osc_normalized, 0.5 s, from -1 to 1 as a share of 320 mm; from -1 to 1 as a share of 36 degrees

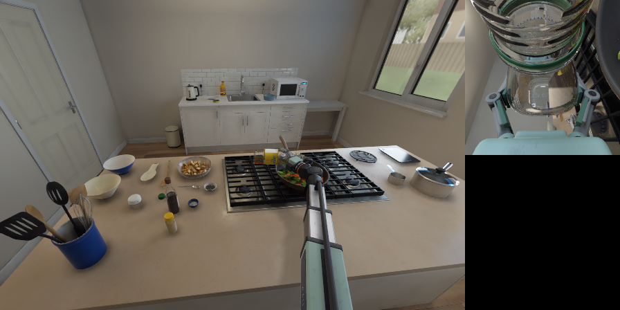R 892 -195 206, 93 36 -6, -3 -9 -100, 77. Camera 45 161 730, 86 -8 -51, -9 -100 0

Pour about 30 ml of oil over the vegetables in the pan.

[0.000, 0.000, 0.000, 0.000, 0.000, 0.000, -0.51]
